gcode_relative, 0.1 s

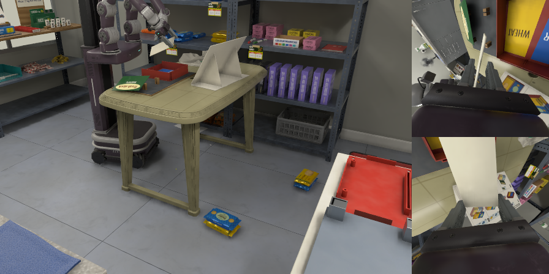R 491 -200 985, 52 40 -75, 8 86 51, 72. L 362 -103 963, 3 -74 -67, 52 58 -62, 27. Base. Camera 1124 -2221 1370, -18 88 -45, 98 21 1

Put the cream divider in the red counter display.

T1 G91 G1 X0.0 Y0.0 Z0.0 A0.0 B0.0 C0.0 S68.7
T2 G91 G1 X0.0 Y-7.2 Z-6.4
